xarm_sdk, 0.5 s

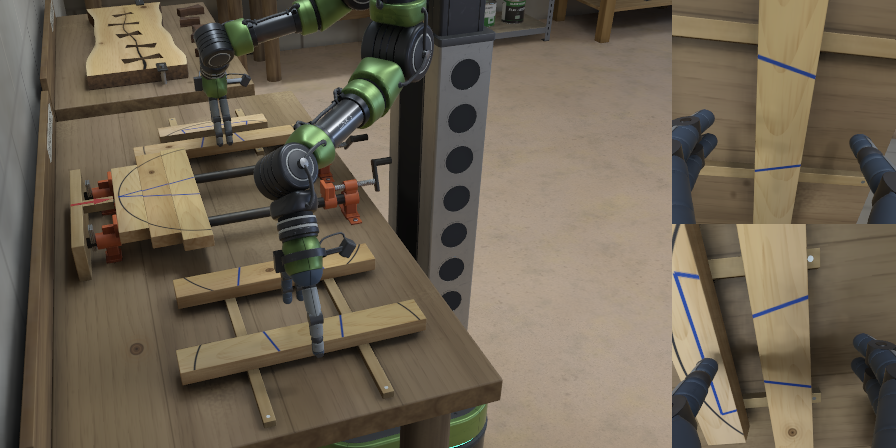R 309 -293 67, 0 1 -100, 2 100 1, 122, tips 0 -70 145, 12 69 147, -12 69 146. L 319 480 67, 0 0 -100, 1 100 0, 121, tips 0 70 145, 12 -69 147, -12 -69 146. Base. Camera 546 1368 799, -26 -81 -52, -95 31 -2
right.set_servo_cartesian([309.2, -293.3, 66.9, 179.6, -0.1, 179.1])
right.set_gripper_position(822)
right.move_thumb(0.0, -70.0, 145.5)
right.move_index(11.5, 69.2, 146.9)
right.move_middle(-11.5, 69.0, 146.5)
left.set_servo_cartesian([318.9, 479.6, 67.3, 179.8, -0.1, 179.4])
left.set_gripper_position(818)
left.move_thumb(0.0, 69.5, 145.2)
left.move_index(11.5, -69.5, 146.6)
left.move_middle(-11.5, -68.5, 146.3)
base.move(0.0, 0.0, 0.0)

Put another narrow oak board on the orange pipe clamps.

right.set_servo_cartesian([309.4, -293.6, 49.6, 180.1, 0.3, 179.1])
right.set_gripper_position(661)
right.move_thumb(0.0, -58.0, 145.5)
right.move_index(11.5, 58.2, 146.9)
right.move_middle(-11.5, 56.9, 146.5)
left.set_servo_cartesian([319.1, 479.6, 67.3, 179.8, -0.1, 179.4])
left.set_gripper_position(821)
left.move_thumb(0.0, 68.9, 145.5)
left.move_index(11.5, -68.8, 146.0)
left.move_middle(-11.5, -68.6, 146.2)
base.move(0.1, -0.1, 0.0)
